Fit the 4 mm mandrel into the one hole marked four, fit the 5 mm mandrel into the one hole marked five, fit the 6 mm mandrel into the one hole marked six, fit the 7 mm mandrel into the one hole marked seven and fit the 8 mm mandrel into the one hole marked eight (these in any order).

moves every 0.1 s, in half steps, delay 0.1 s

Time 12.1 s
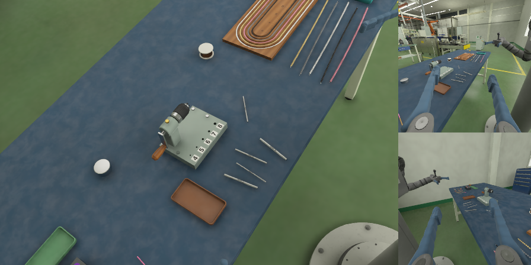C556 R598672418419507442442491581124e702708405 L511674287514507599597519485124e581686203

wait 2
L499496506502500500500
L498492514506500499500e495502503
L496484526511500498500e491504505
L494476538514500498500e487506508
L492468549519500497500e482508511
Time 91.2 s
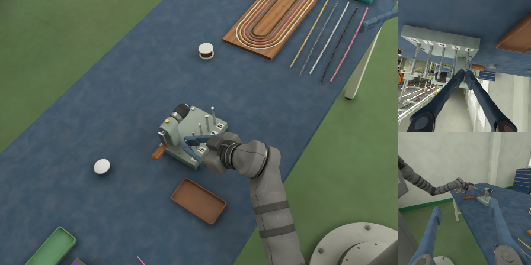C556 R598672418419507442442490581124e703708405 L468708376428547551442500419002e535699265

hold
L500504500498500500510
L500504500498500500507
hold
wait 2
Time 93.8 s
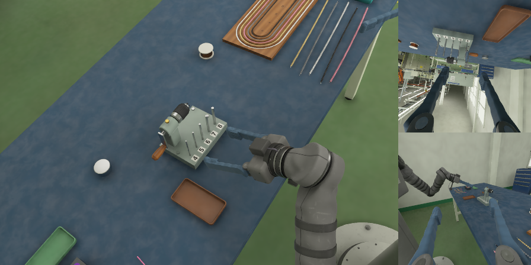C556 R598672418419507442442490581124e703708405 L492686359428547551443500418081e540702257

hold
hold
hold
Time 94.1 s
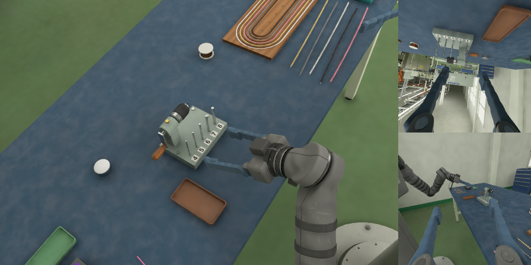C556 R598672418419507442442490581124e703708405 L492686359428547551443500418081e540702257

done
